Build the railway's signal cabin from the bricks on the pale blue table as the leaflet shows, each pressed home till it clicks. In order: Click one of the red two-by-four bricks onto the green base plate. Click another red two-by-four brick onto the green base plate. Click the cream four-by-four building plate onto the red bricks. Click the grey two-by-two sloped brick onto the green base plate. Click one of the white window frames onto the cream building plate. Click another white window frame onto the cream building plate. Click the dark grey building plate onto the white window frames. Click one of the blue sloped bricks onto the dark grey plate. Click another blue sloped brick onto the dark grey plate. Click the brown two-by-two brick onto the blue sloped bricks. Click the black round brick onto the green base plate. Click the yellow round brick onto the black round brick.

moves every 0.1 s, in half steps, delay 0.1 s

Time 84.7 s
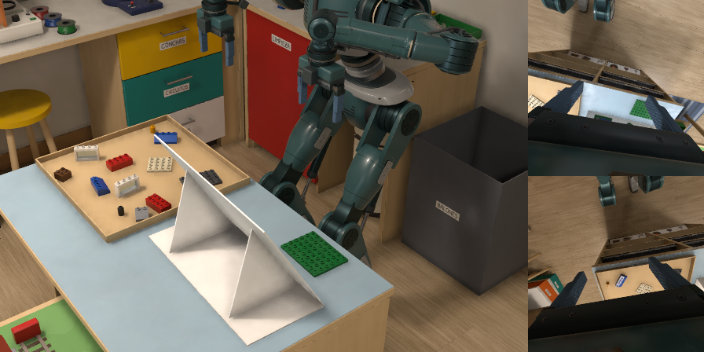C534 R464724723500600500563500422110e439678793 L531722640500600500564500423110e604678630

hold
B501501503
B505502512
B511505525
B516508537
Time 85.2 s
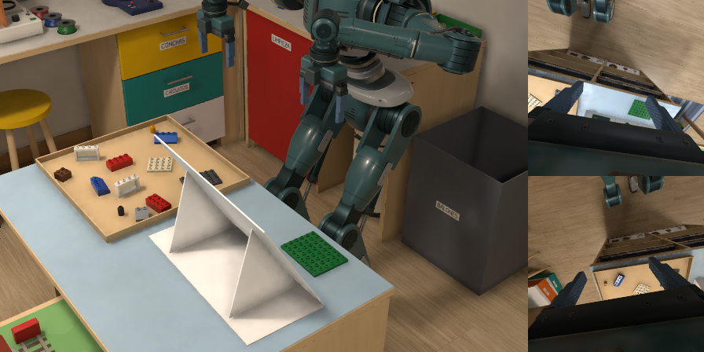C534 R464724719500600500565500424110e438678791 L533722639500600500566500425110e605678630

B520511548
B524513557
B527514565
B530516570
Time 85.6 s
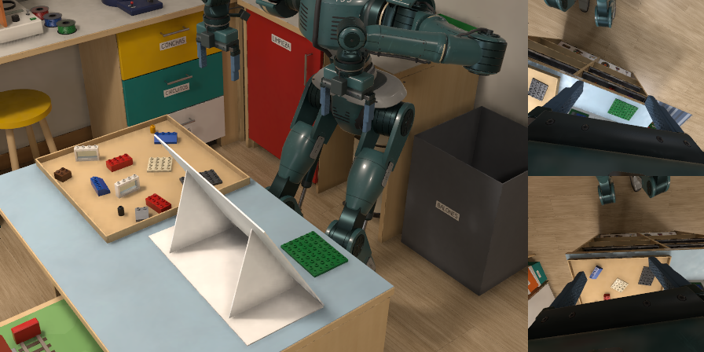C534 R468724691500600500577500437110e430678755 L550722624500600500578500437110e624678628

B531517575
B532518577
B532517577
B531517573
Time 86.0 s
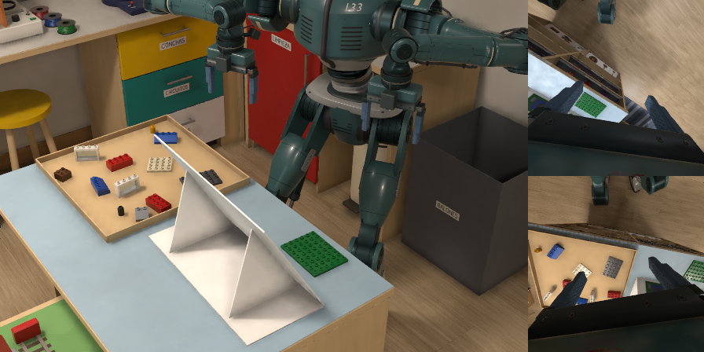C534 R481724656500600500590500456110e429678710 L576722610500600500590500457110e647678631

B529516570
B526514564
B523512556
B519510546
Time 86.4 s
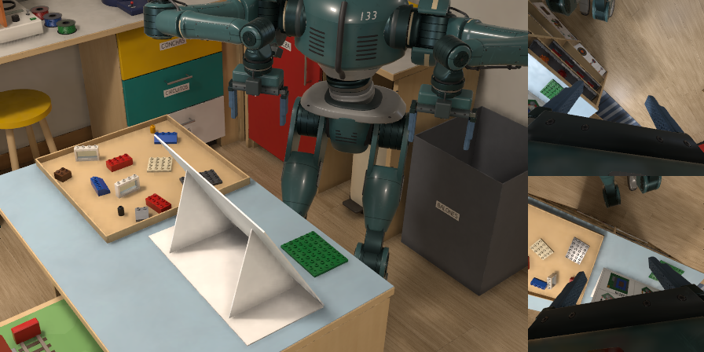C534 R498724630500600500597500475110e436678672 L600722603500600500597500476110e665678638

B515508536
B510505524
B505502511
hold
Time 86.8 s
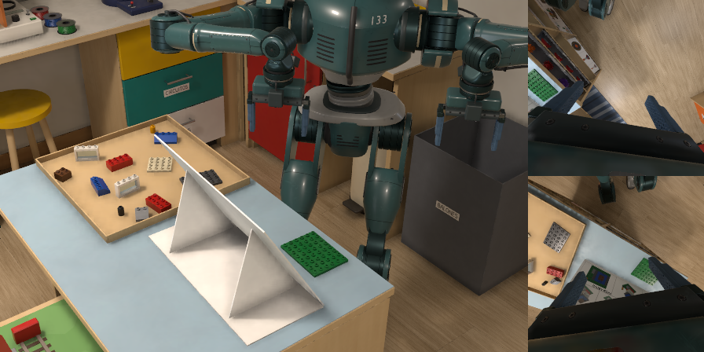C534 R506724620500600500598500482110e441678658 L610722601500600500599500483110e672678641

hold
hold
hold
hold
R500506500 L500506500
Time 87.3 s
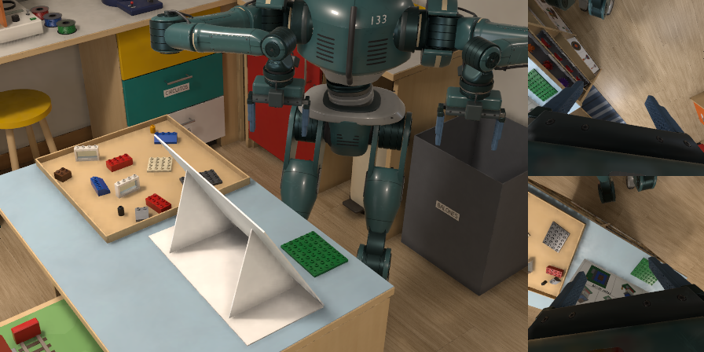C534 R505724620500600500598500482110e441678658 L610722601500600500599500483110e672678641

R500518500e500518500 L500518500e500518500
R500532500e500534500 L500534500e500534500
R500544500e500544500 L500544500e500544500
R500554500e500548500 L500552500e500546500
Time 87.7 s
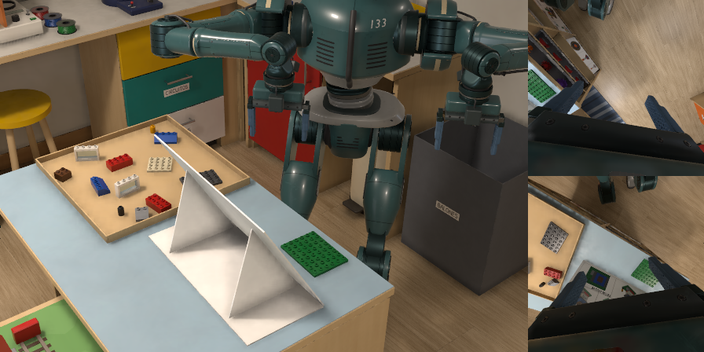C534 R505728620500600500598500482110e441682658 L610727601500600500599500483110e672682641

R500552500e500548500 L500552500e500546500
R500546500e500546500 L500546500e500546500
R500542500e500544500 L500542500e500546500
R500542500e500544500 L500542500e500544500
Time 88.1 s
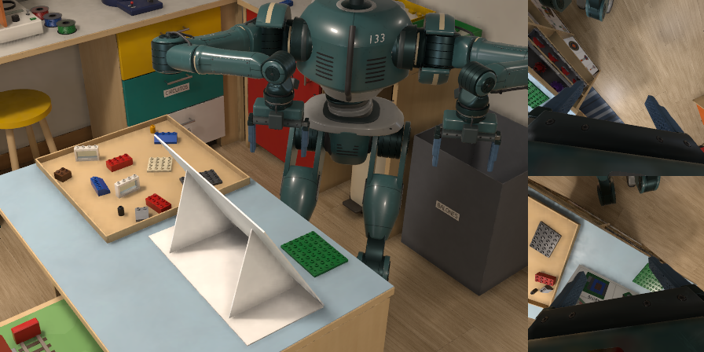C534 R505740620500600500598500482110e441695658 L610739601500600500599500483110e672695641

R500544500e500544500 L500546500e500544500
R500540500e500542500 L500540500e500542500
R500528500e502534500 L500528500e498538500
R500512500 L500512500
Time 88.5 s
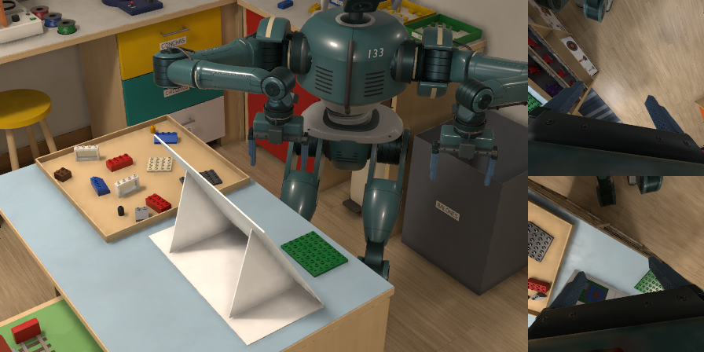C534 R505749620500600500598500482110e441702658 L610747601500600500599500483110e672702641

hold
hold
R500504500
hold
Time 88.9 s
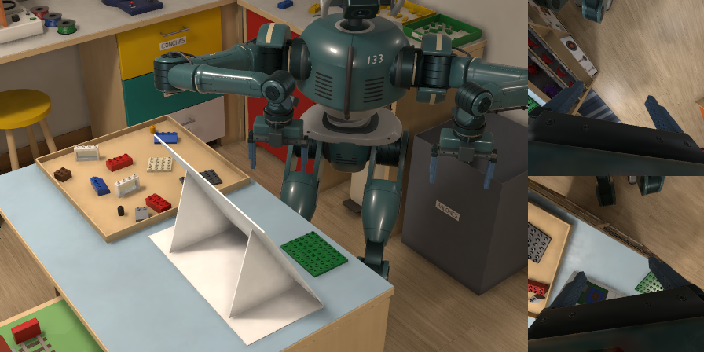C534 R505750620500600500598500482110e441704658 L610748601500600500599500483110e672704641

R498502502500504500500
R485500505500532500500
R472500509500566500500
R463498514500582500500
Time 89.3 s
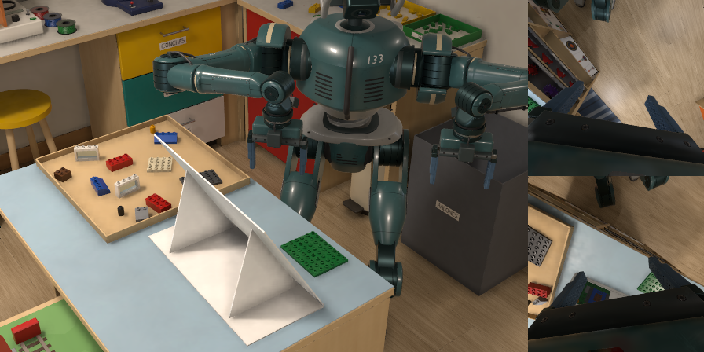C534 R503750621500600500594500466110e439704661 L610748601500600500599500483110e672704641

R463498514500586500500
R461498513500586500500
R461500513500586500500e477494537
R463500514500586500500e480494535
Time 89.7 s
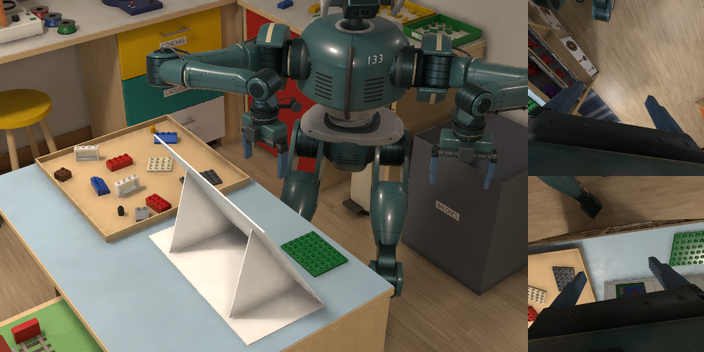C534 R496750624500600500561500421110e435704666 L610748601500600500599500483110e672704641

R463500512500586500484e480498535
R461500512500586500500e479500537
R461498512500586500469
R463498512500586500500
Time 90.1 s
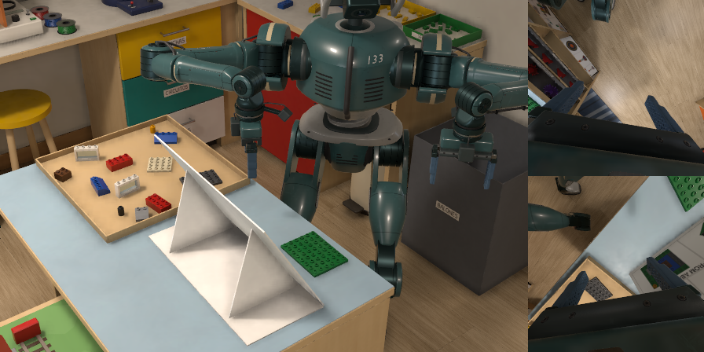C534 R488750626500600500500500400099e430704674 L610748601500600500599500483110e672704641

R461500512500586500471
R461500512500586500500
R461500512500586500473
R461500512500586500500e488500536
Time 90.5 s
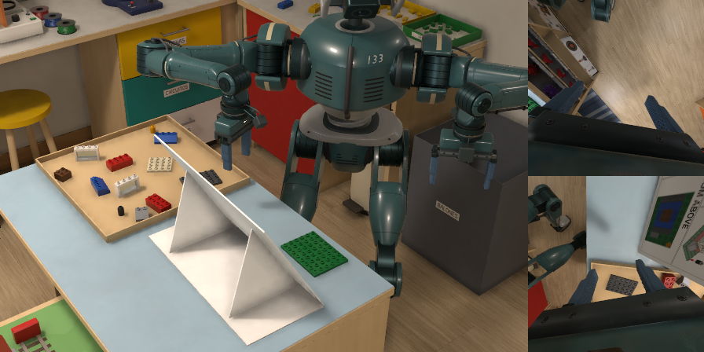C534 R478749629500600500434500425059e426705684 L610748601500600500599500483110e672704641

R462500510500586500475e490498535
R462498510500586500500
R460500509502586500500
R460500509500586500500
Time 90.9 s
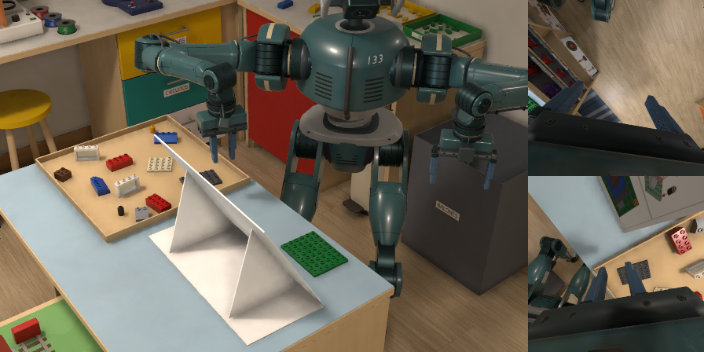C534 R471749631500600500404500473029e424705690 L610748601500600500599500483110e672704641

R462500510500586500500
R462500508500586500500
R461500505500586500500
R461500505500586500500
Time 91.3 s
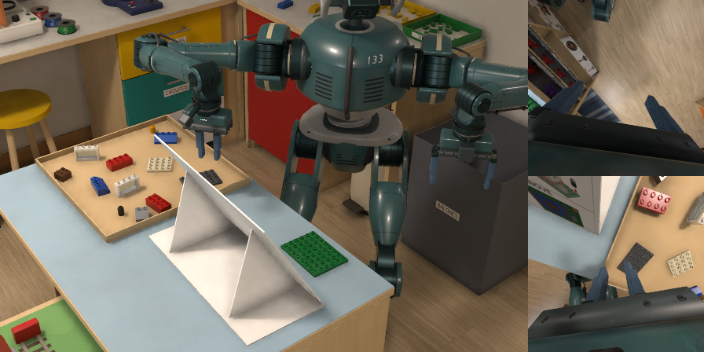C534 R461749633500600500410500544029e422708697 L610748601500600500599500483110e672704641

R461500505500586500500e498500522
R461500505502586500500e499496520
R461500503500586500500
R459502501500586500500
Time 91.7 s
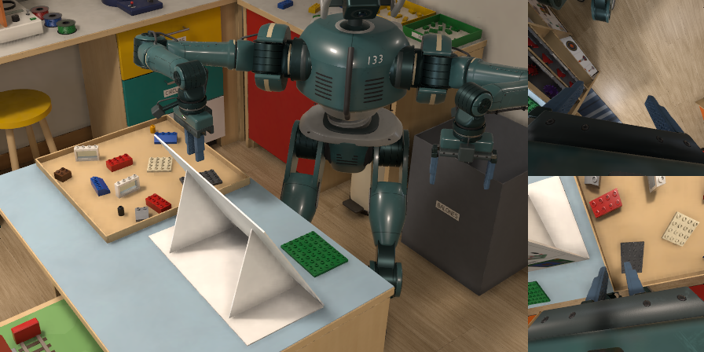C534 R453749634500600500456500590029e422709702 L610748601500600500599500483110e672704641

R460502499500586500500
R460502495500586500500
R463504490500586500500
R466506484502586500500
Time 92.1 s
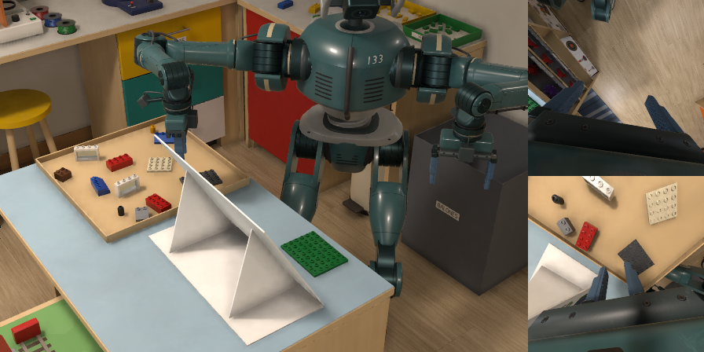C534 R445750634500600500511500599029e421710704 L610748601500600500599500483110e672704641

R470506476502584500500
R470506464500564500500
R469510454500542500500
R470518450500520502500
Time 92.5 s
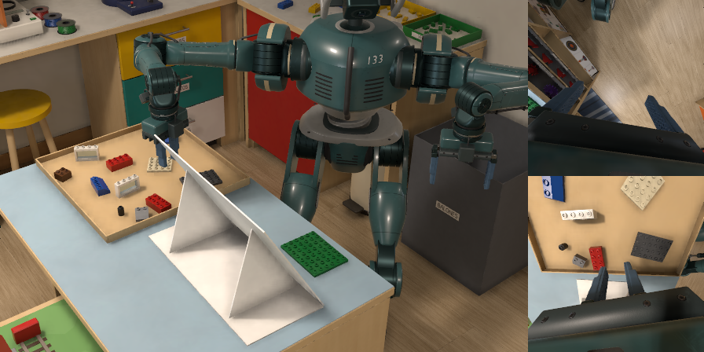C534 R437751628500600500567499574029e422709699 L610748601500600500599500483110e672704641

R472526450500506502500e507492461
R481526468e504494474
R492518486e502500490
R499512496e500504500
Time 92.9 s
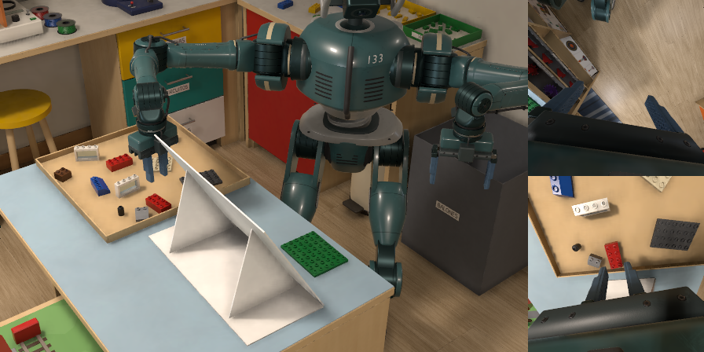C534 R432756619500600501571499570029e423708693 L610748601500600500599500483110e672704641

R500508498e500502500
Re500500502
hold
hold
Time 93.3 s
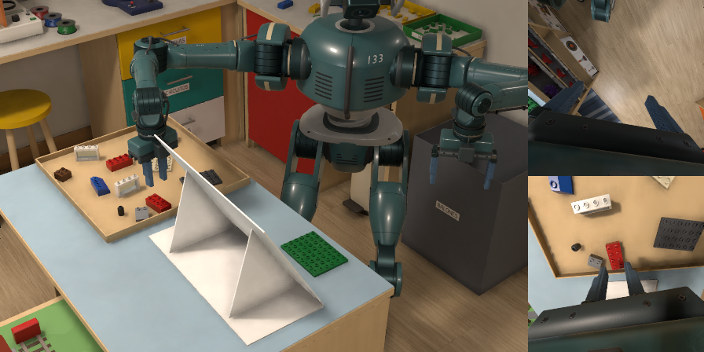C534 R432758619500600500571500570029e423709693 L610748601500600500599500483110e672704641

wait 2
R498522500
R498544498
R498554498500500498500
R500552500
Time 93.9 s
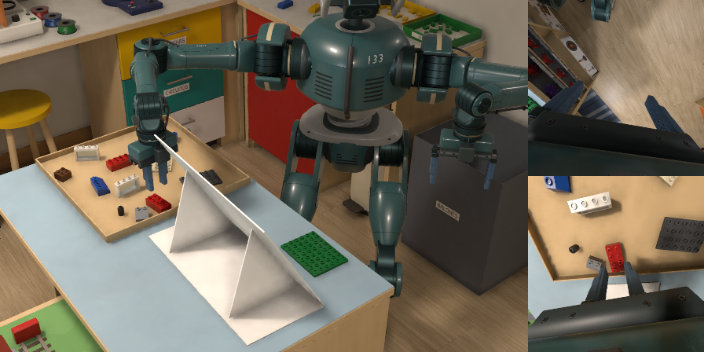C534 R432762619500600501571500570029e423710693 L610748601500600500599500483110e672704641

R500540500
R500528500
R500514500
hold
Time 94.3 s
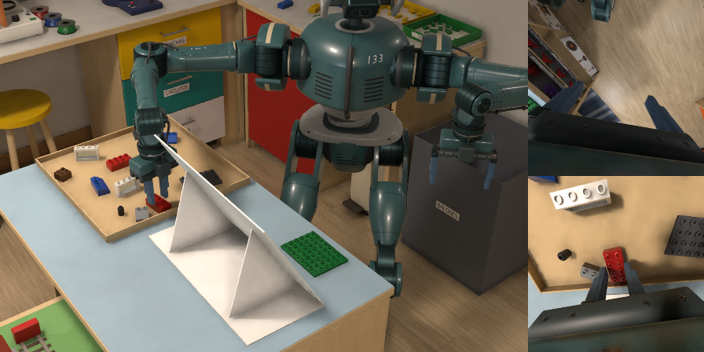C534 R432772619500600501571499570029e423712693 L610748601500600500599500483110e672704641

hold
R500500500500502500471
hold
hold
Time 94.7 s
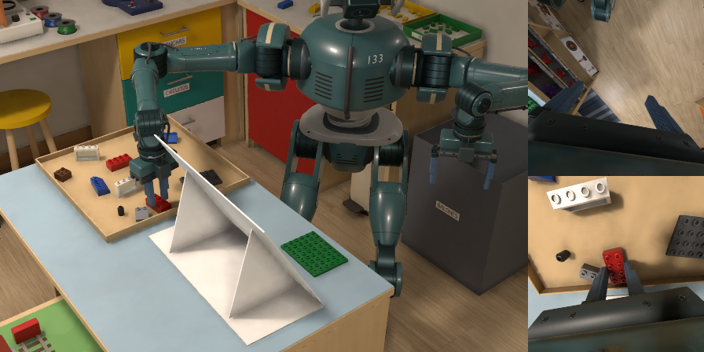C534 R432772619500600501572499570025e423712693 L610748601500600500599500483110e672704641

hold
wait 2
R500474500
R502446502
R504422513
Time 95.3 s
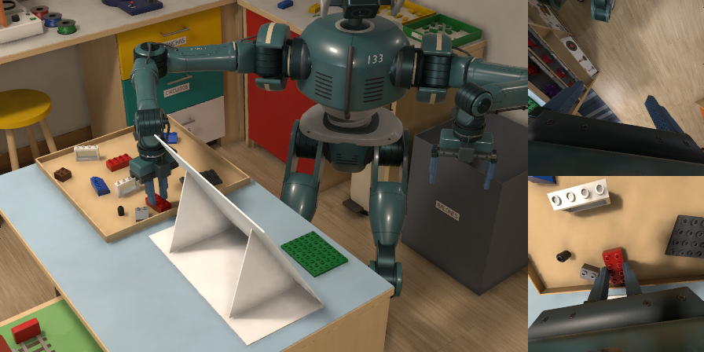C534 R432770619500600501572499570024e423712693 L610748601500600500599500483110e672704641

R505418531
R510440561
R515470588500498500500
R519490601500492500500
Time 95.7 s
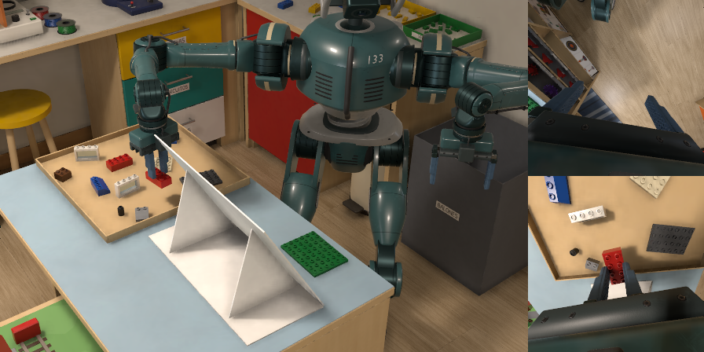C534 R433754626500600500572500570024e422710699 L610748601500600500599500483110e672704641

R526498596500482498500
R547502569502464498500
R568504538502448500500
R583506502502440500500
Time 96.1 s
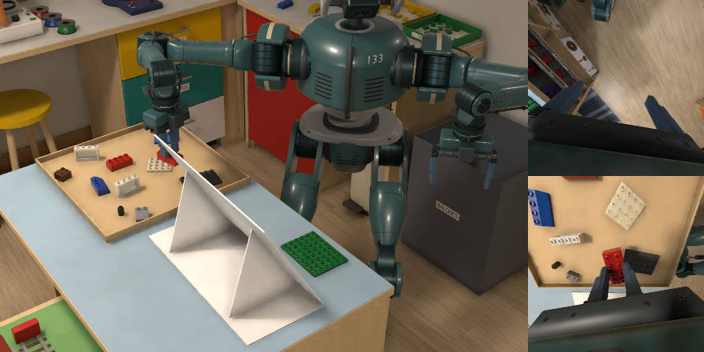C534 R442753645500600500557500582024e421714716 L610748602500600500599500483110e672704641

R584504474502438500500
R583504458500438500500e503470423
R580504451500440498500e506468420
R575502444498440498500e513472413
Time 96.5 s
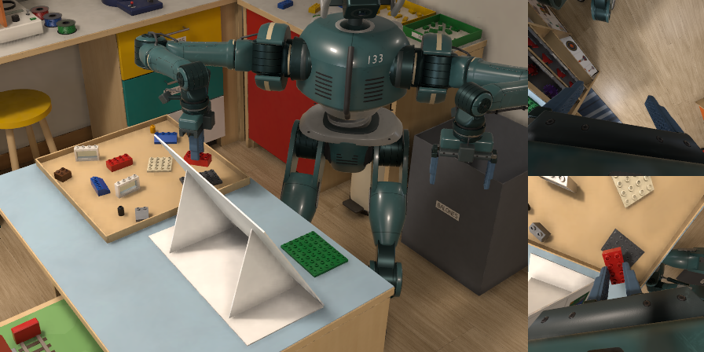C534 R457754641499600501519499598024e421711705 L610748601500600500599500483110e672704641

R573504440498438498500e520474410
R572502439500438500500
R570502439500440500500
R568502437498440500500
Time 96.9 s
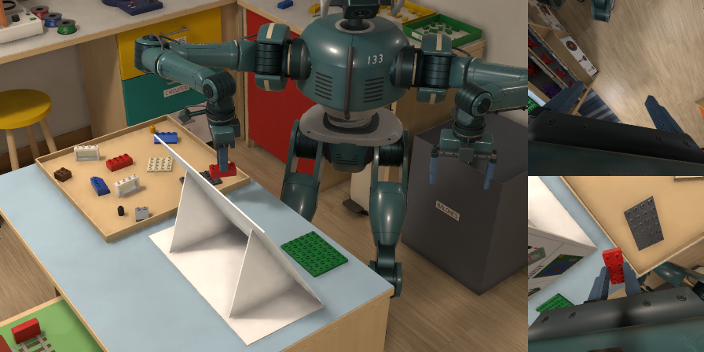C534 R475754627500600501467499595024e427704680 L610748601500600500599500483110e672704641

R566502436498440500500
R566502436498440500500
R568504437498440500500
R568502437498440500500
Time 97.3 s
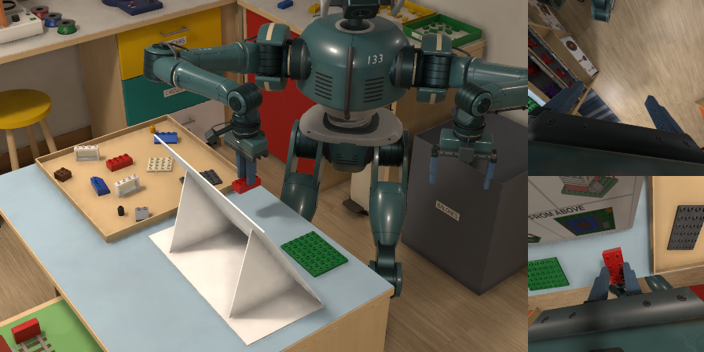C534 R488755615499600501433499574024e435702667 L610748601500600500599500483110e672704641

R566502436500438498500
R566502434500438498500e564494438
R566504434498440500500e569494441
R566502436498440500500e570504445
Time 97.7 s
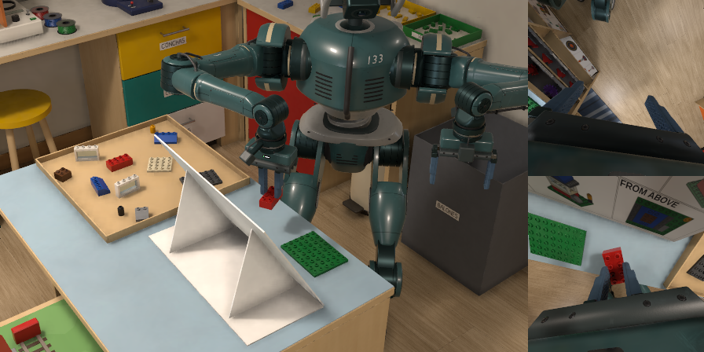C534 R503756601500600501407500536024e448702652 L610748601500600500599500483110e672704641

R566502436498438500500
R564502436498440500500
R564504436498442500500
R559506441498446500500
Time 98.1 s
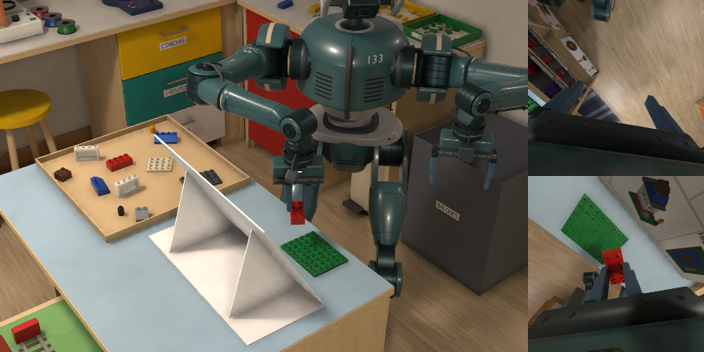C534 R517756587500600501400500491024e465703640 L610748601500600500599500483110e672704641

R552512448498450500500
R537526462498456500500
R523536474498464500500
R511536486500474500500
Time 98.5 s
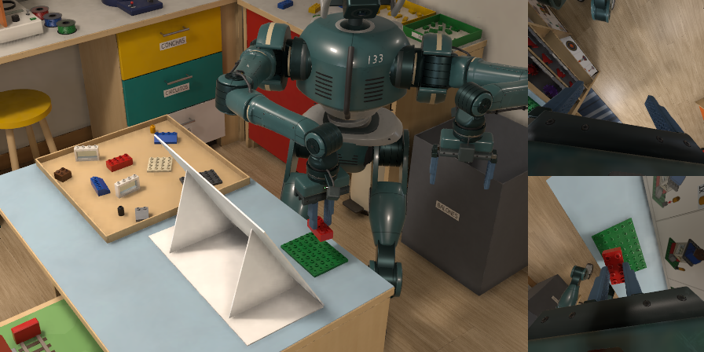C534 R529760575500600500412500452024e482708633 L610748601500600500599500483110e672704641

R505530495500484500500
R500522498
R498514500
R498506500500500500500
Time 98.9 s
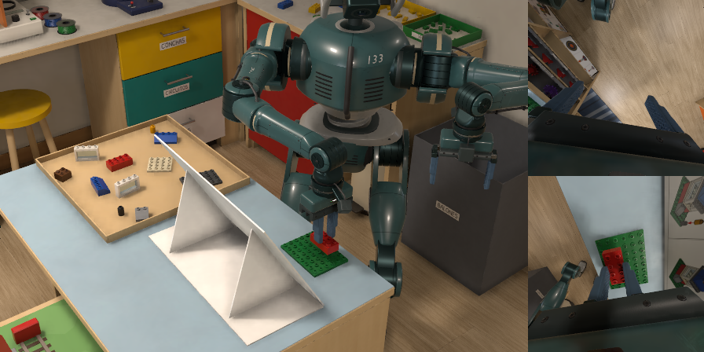C534 R530766574500600500418500443024e483710633 L610748601500600500599500483110e672704641

R500502500
hold
hold
R500500500
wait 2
R500506500
R502512500
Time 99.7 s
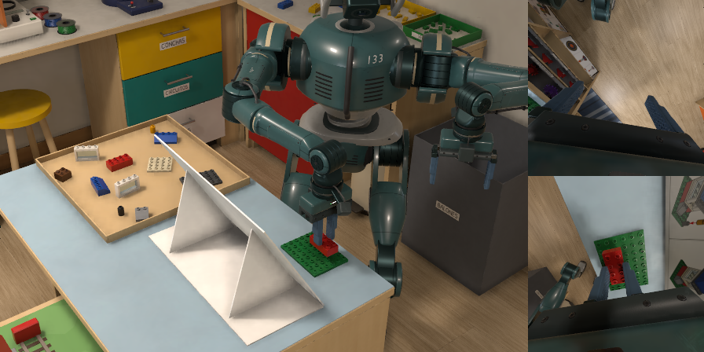C534 R530767574500600500418500443024e483711633 L610748601500600500599500483110e672704641

R502516500
R502516500
R500510500
R500506500
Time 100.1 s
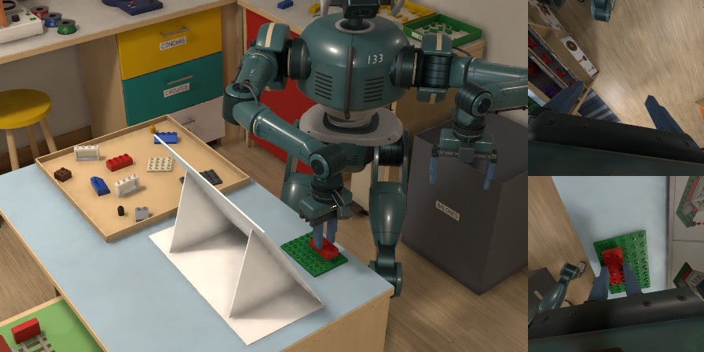C534 R531770574500600500418500443024e484712633 L610748601500600500599500483110e672704641

R500504500
R500506500
R500514500
R500524500
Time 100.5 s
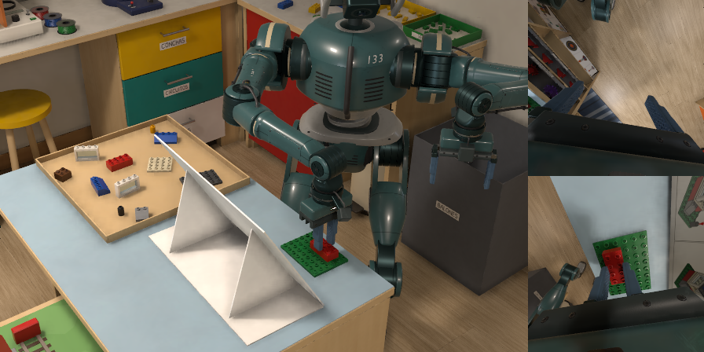C534 R531771574500600500418500443024e484712633 L610748602500600500599500483110e672704641

R500534500
R500542500
R500538500
hold
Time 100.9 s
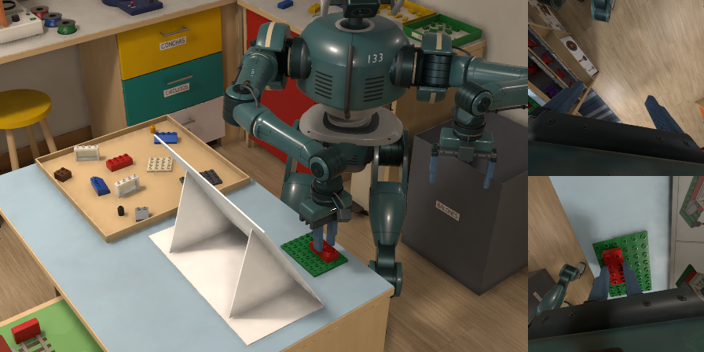C534 R531771574500600499418499443024e484713633 L610748602500600500599500483110e672704641

hold
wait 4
R500520500
R500504500502500500510
R500502500500500500505
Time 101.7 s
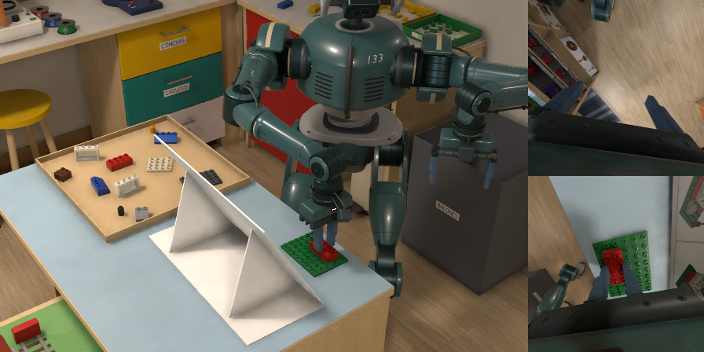C534 R531771574500600499418500443024e484713633 L610748602500600500599500483110e672704641

R500502500
hold
hold
hold
R493476505
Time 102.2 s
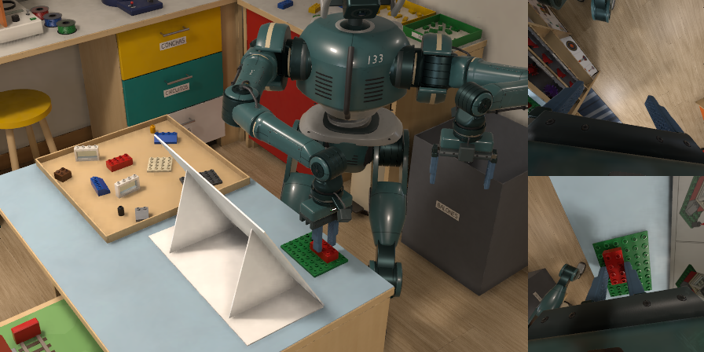C534 R531771574500600499418499443029e483713633 L610748601500600500599500483110e672704641

R483452515
R461450540
R440466563
R426480574
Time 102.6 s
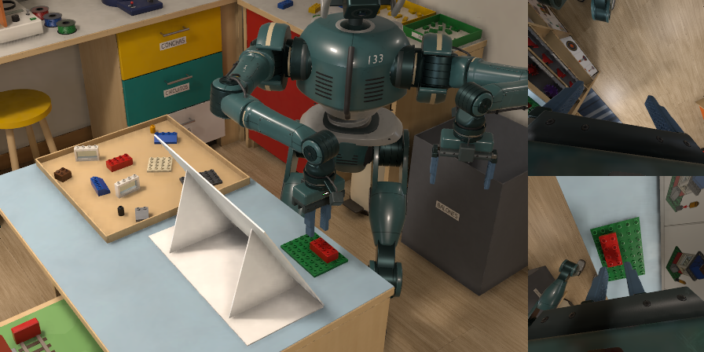C534 R525763580500600499418499443029e476709635 L610748601500600500599500483110e672704641

R421488580502498500500
R421492580
R421492580502500500506
R421494580e417494571
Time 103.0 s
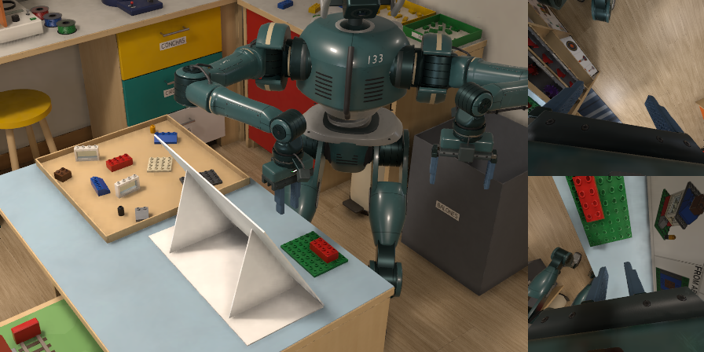C534 R508760597500600499418499442029e454706646 L610748601500600500599500483110e672704641

R421494580502498500509e424494576
R419494577e426500585
R416494575502500500507e434502590
R414496574
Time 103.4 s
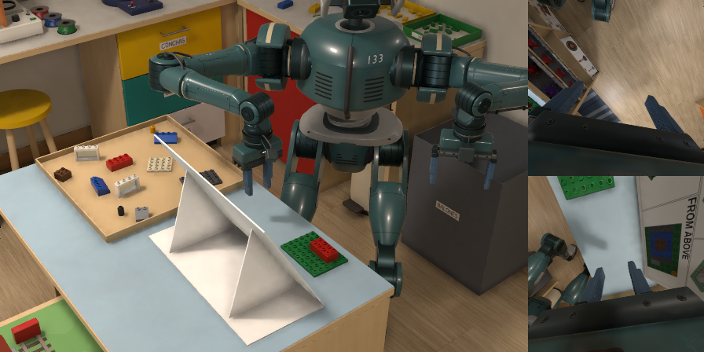C534 R489759616500600499419500442049e433706668 L610748601500600500599500483110e672704641

R412496572502498500506
R411496568
R410496563500500500507
R406498563
